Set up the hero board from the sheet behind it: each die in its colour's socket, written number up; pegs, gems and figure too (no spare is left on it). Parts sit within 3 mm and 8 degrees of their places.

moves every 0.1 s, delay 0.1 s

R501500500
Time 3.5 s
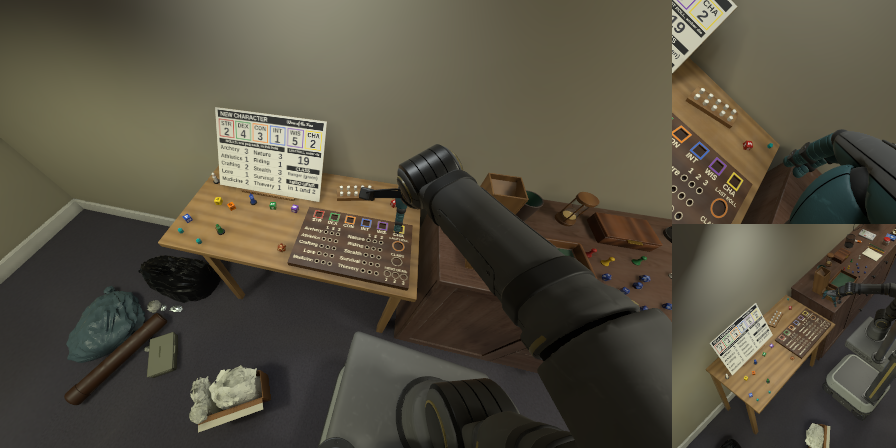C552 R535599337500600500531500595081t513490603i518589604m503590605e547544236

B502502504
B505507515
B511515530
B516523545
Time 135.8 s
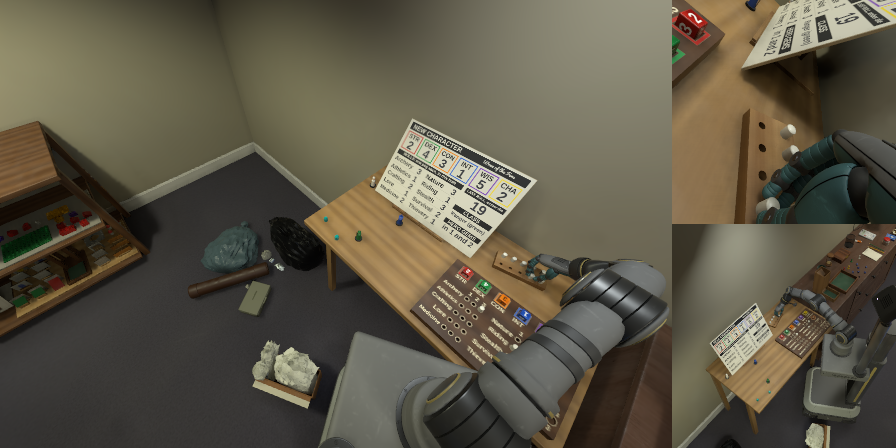C553 R648674335500600500462500593008t513529605i520549606m505548606e599591282

R500497500t500508498i499497499m500497499
R500491500m500496499e500494496
R499481500t500506499
R498471499m500496498
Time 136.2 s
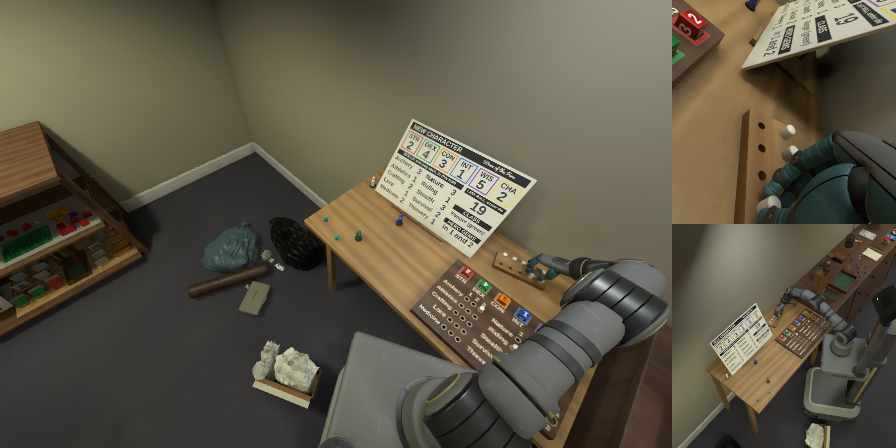C553 R648673335500600500462500593006t513531605i520550606m505549606e599589281

R489465496500497500500
R476464491500492500500
R458472485500486501500
R441482479500480501500
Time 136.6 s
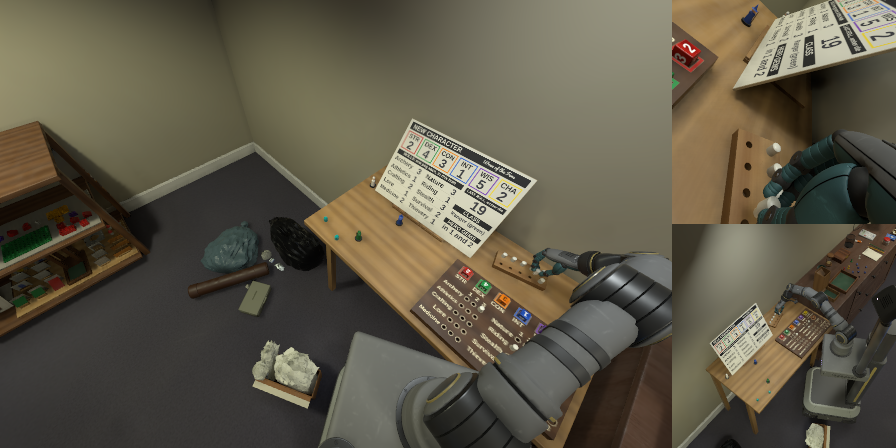C553 R644662333500600500458500591006t513530605i520549606m505548605e594578279

R429492474500476501500
R423497471500474501500e472460486
R421499470500473501500
R421500470500473501500
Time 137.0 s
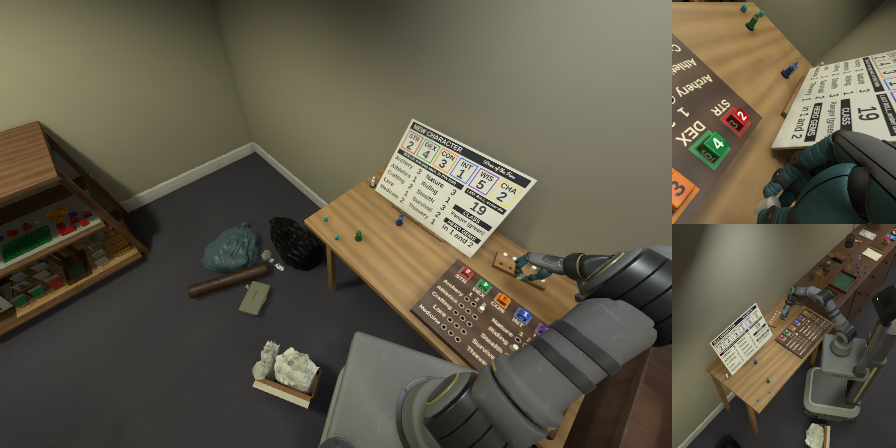C553 R622659325500600500437500577006t513530605i520549606m505548605e585565275

R423501471500474501500
R427503473500475501500
R440510477500479501500
R456519483500485501500
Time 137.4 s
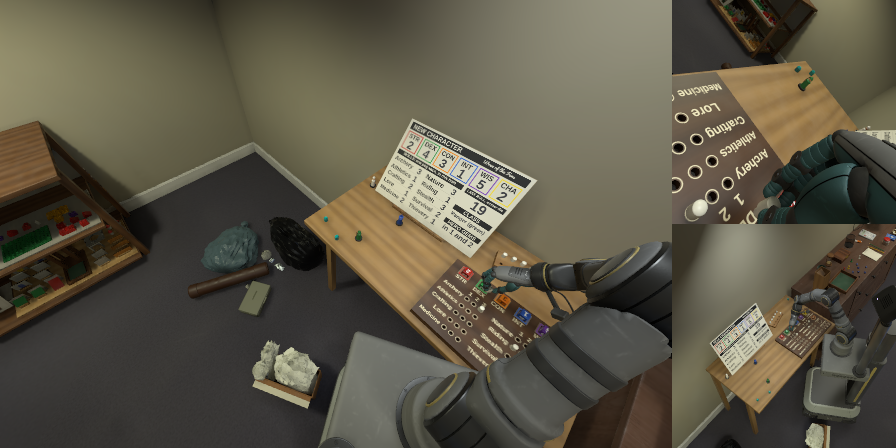C553 R598660316500600501418499557006t513530605i520549606m505548605e576556271

R473525490500490501500
R486525495
R495518498
hold
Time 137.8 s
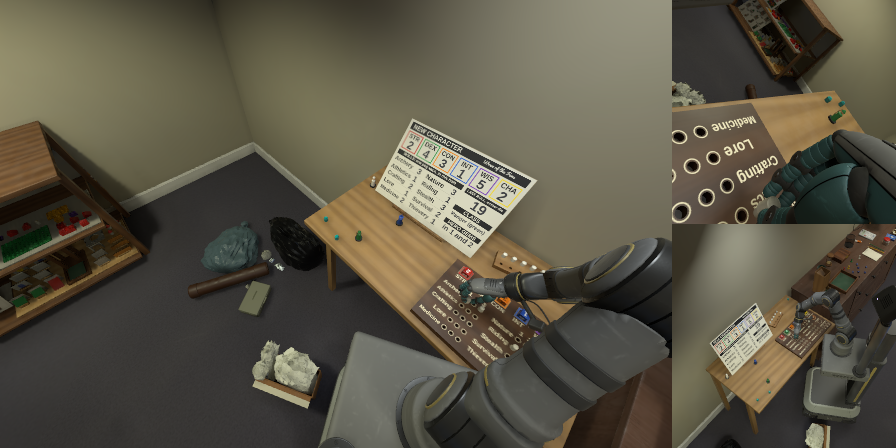C553 R589667312499600501412499547006t513530605i520549606m505548605e577558274

R500504500
hold
hold
hold
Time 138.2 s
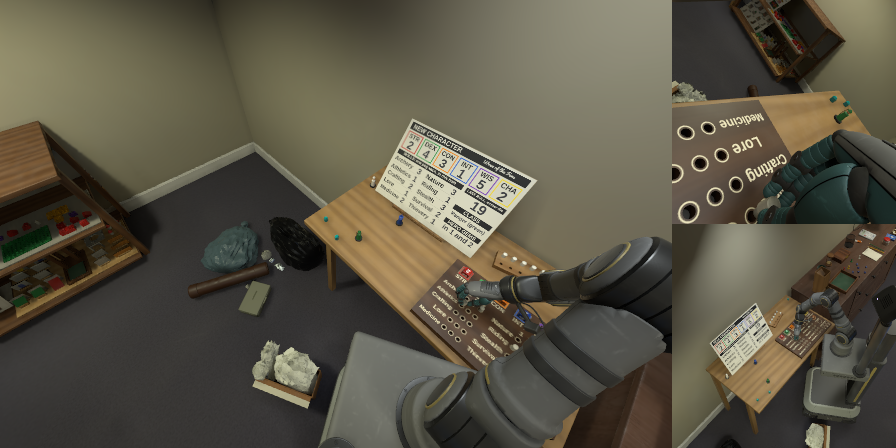C553 R588669312499600501412499547006t513530605i520549606m505548605e578559274

R501500501497500498500
R501501502496500496500
R501503502496500496500
R500505501
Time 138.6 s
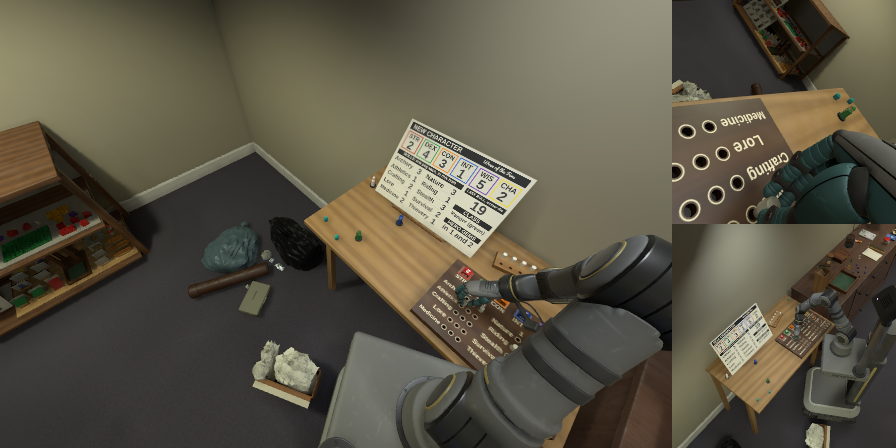C553 R588669312502600498411503546006t513530605i520549606m505548605e577559275

R500507500
R500507500
hold
hold
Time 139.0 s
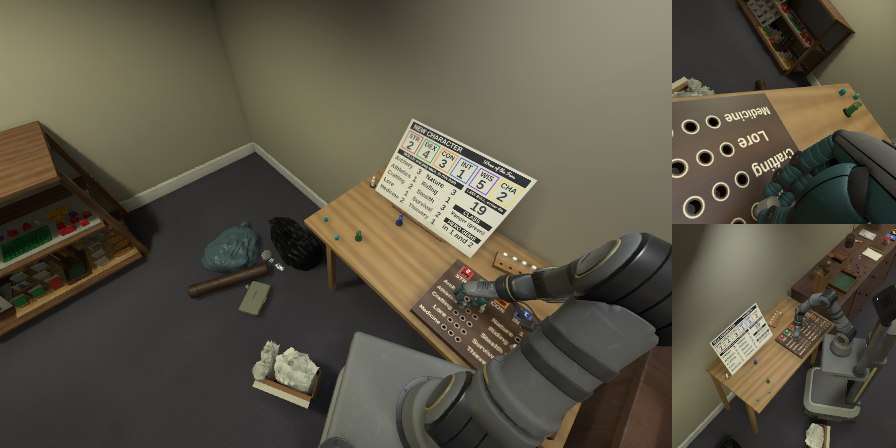C553 R588671312503600497412504547006t513530605i520549606m505548605e577559276

hold
hold
R500503500t500504499i500498499m500499499
R500505500t499500500i500499500m500499500
Rt500499500i500501500m500501500
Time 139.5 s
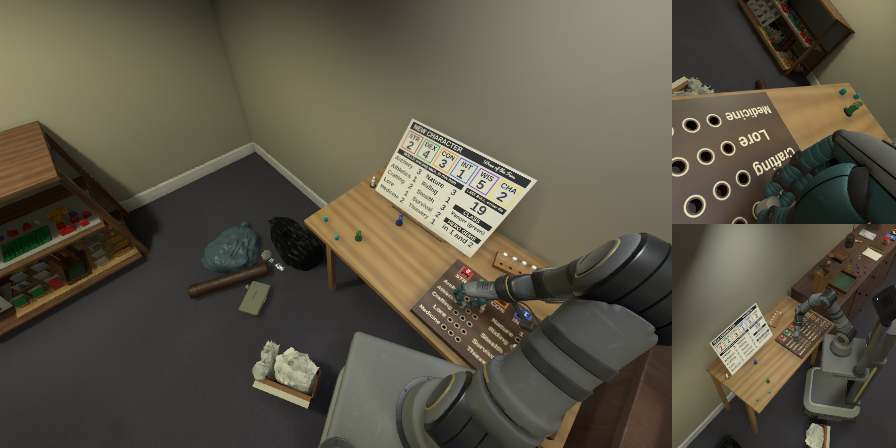C553 R588671312503600497412504547007t513530605i520549606m505549605e577560276

Rt500498500i500502500m500502500
Rt500498500i500503500m500503500
Rt500497500i500503500m500503500
Rt500495500i500505500m500505500
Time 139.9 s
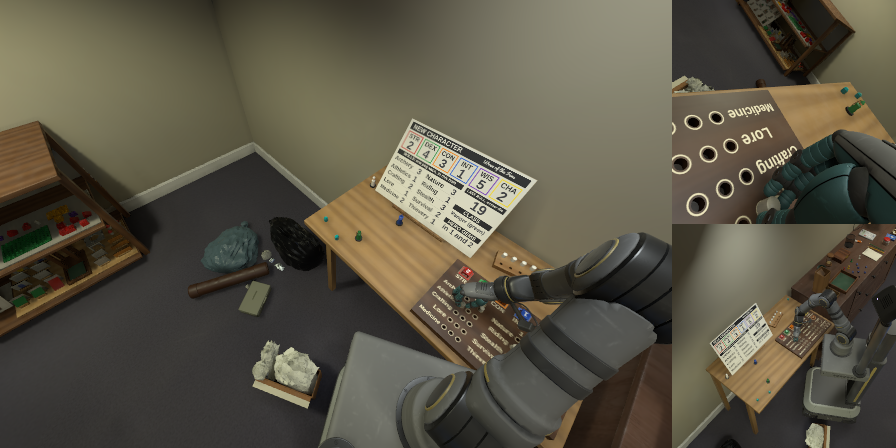C553 R588673312503600497412504547012t512528605i520552606m506551606e578560276

Ri500503500
hold
R500498500
R500490500
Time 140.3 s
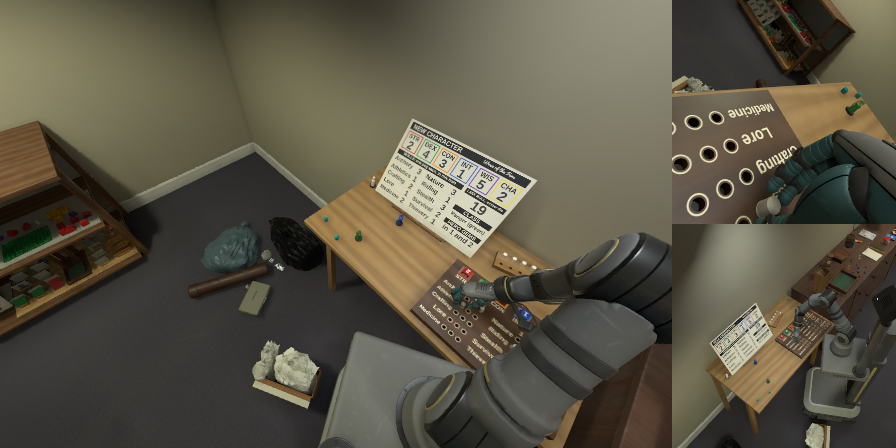C553 R588673312503600497412504547020t512523605i520555606m506555606e578560276

R501480501
R507469502500502500500
R515464505500505501500
R534469510500510501500e502496491
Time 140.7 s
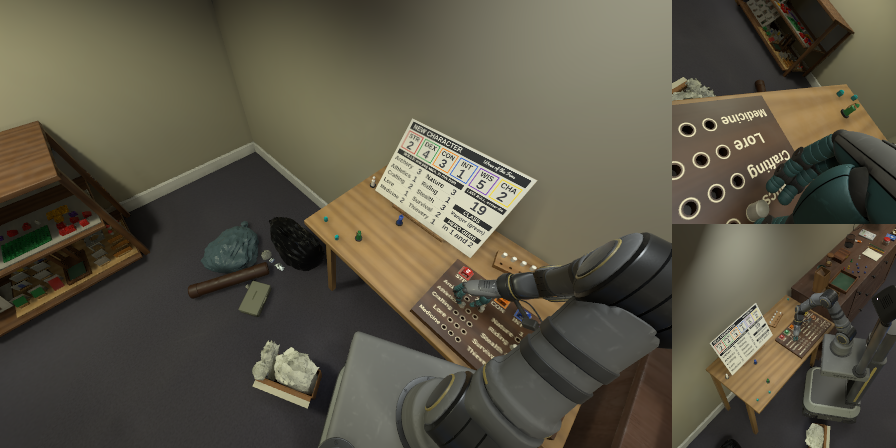C553 R589666313503600497412504547020t512523605i520555606m506556606e574557273

R553479515500516501500
R569490519501521501500
R576496521501523500500
R579499522502524500500
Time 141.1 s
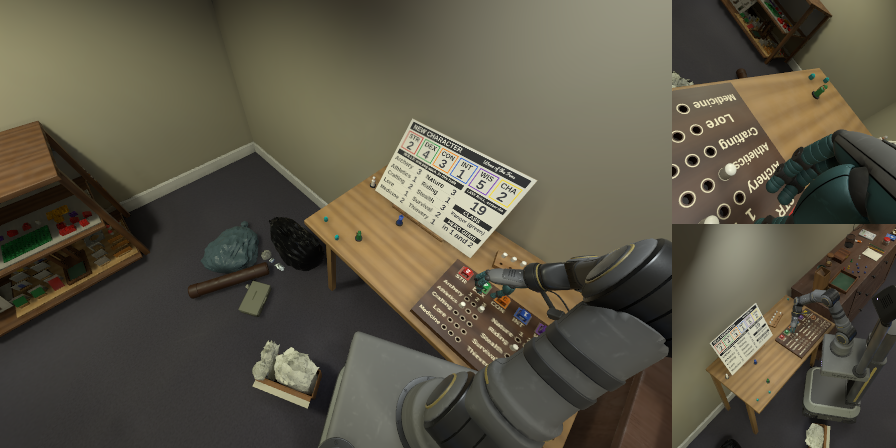C553 R606659317501600497422503562020t512523605i520555606m506556606e581561274

R579500522502524500500
R579501522502524500500
R578501522502524500500
R573503520501523499500
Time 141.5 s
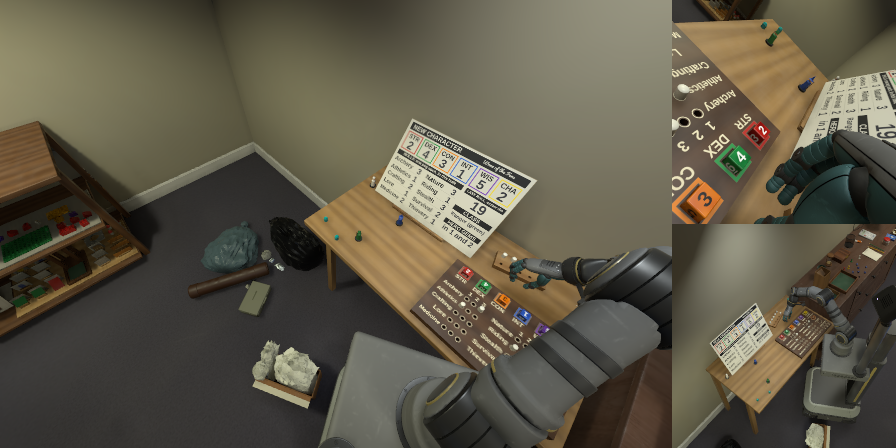C553 R631659324499600498441501580020t512523605i520555606m506556606e591573277

R565507518501521499500
R549516514501516499500
R533524510501510499500
R517526505
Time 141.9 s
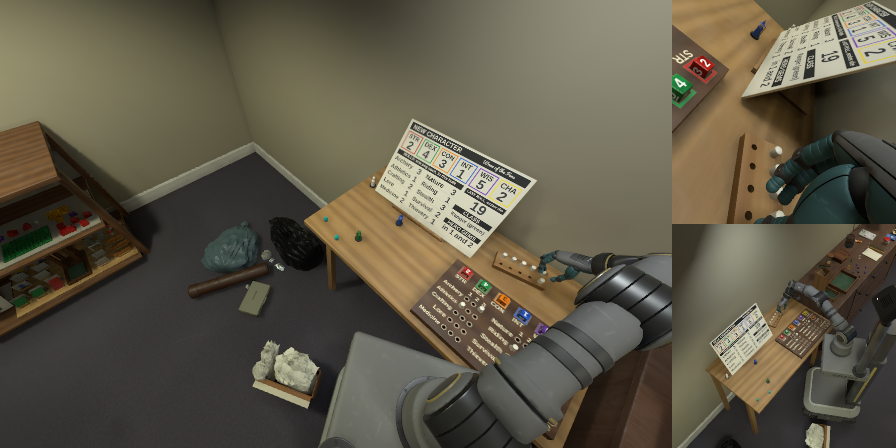C553 R651662330499600499459501591020t512523605i520555606m506556606e599587279

R508522503501502499500
R502514501
hold
hold
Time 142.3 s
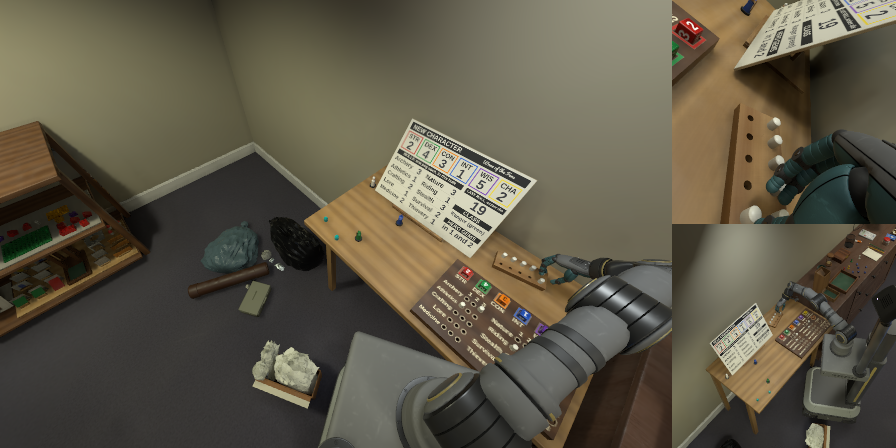C553 R654669331500600500462500593020t512523605i520555606m506556606e600592279

hold
hold
R500505500
R500511500e503506497
R500515500
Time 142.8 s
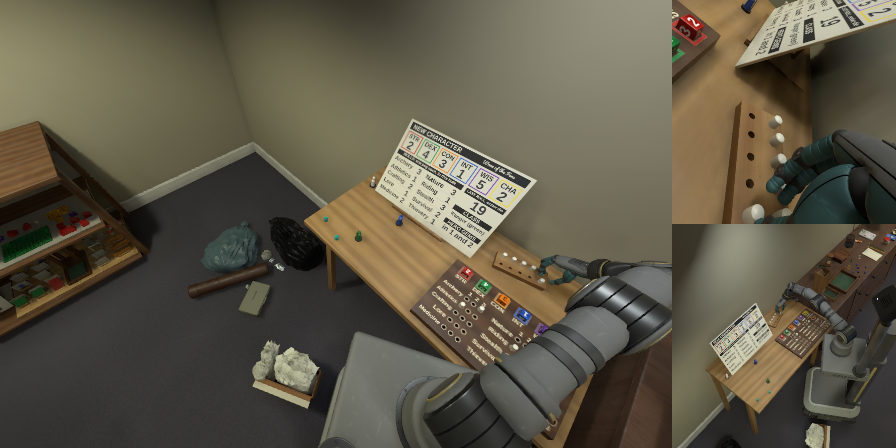C553 R654669331500600500462500593020t512523605i520555606m506556606e600592279

R500514500
R500509500
hold
hold
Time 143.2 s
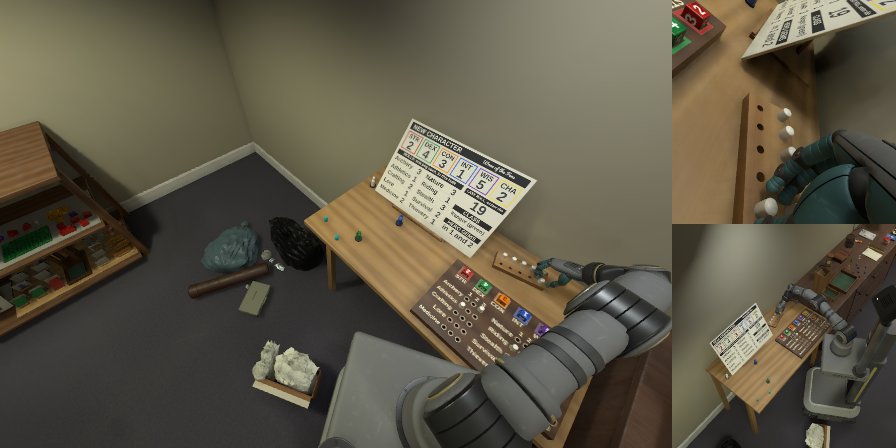C553 R654674331500600500462500593020t512523605i520555606m506556606e602595279

hold
R500500500t500506500i500496500m500496500
Rt500509500i500494500m500494500
Rt500508499i500493499
Rt500508499i500493499m500494499
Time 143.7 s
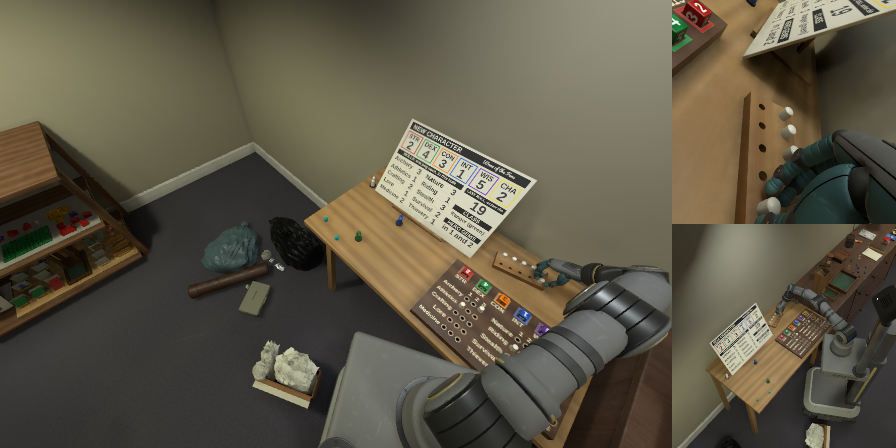C553 R654674331500600500462500593010t512529605i520551606m506552606e602595279

Rt500502499i500497499m500494499
Rt501506498i499498499m500498499
R500498500t501508497i499498499
R500493500
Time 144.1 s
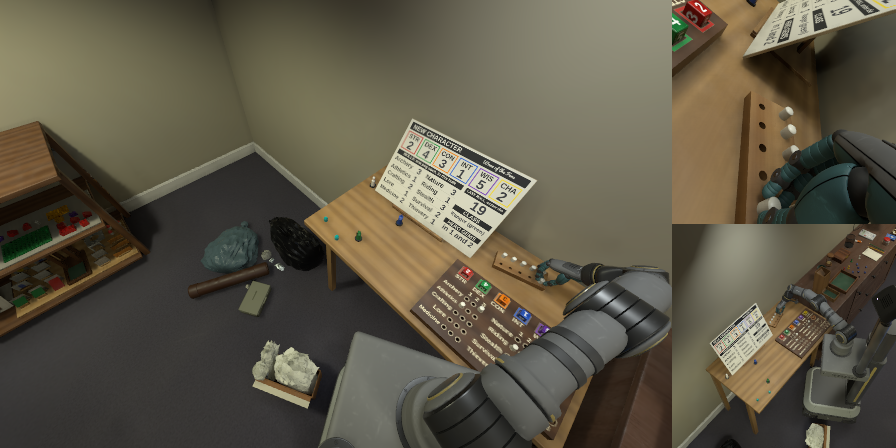C553 R654674331500600500462500593007t512529605i521548605m506549606e602595279

R500485500t501507498m499497498
R498474499
R496465494
R487464481500497500500
